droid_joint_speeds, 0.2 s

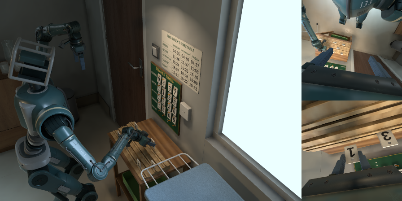R joints 24 40 -34 103 18 -63 42, 564 -266 778, 71 -2 -70, 3 100 1, 39. L joints 158 18 -104 86 -27 104 -112, 284 46 1266, 0 0 -100, 0 100 0, 110. Torso joints 330. Camera -58 -1370 1930, 41 73 -55, 86 -50 -2

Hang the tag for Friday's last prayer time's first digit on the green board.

[0.44, -0.53, -0.19, -0.30, -0.20, -0.32, -0.02, 0.73, 0.01, -0.01, 0.00, 0.00, 0.01, 0.00, 0.01, 0.00, 0.000]
